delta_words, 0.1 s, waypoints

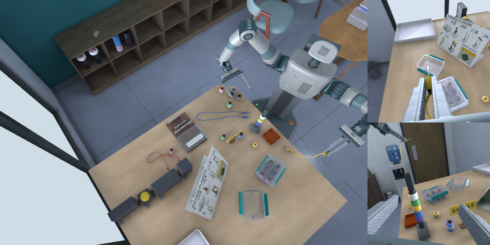R 374 1477 894, 43 21 -88, -88 33 -36, 128. L 767 1288 387, -61 66 -44, -58 0 81, 13. Base. Camera 1786, -2 91 41, 100 2 0

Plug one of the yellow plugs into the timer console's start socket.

R right 1 L left 1 up 71 away 1 ccw 14 close 13 B500500500
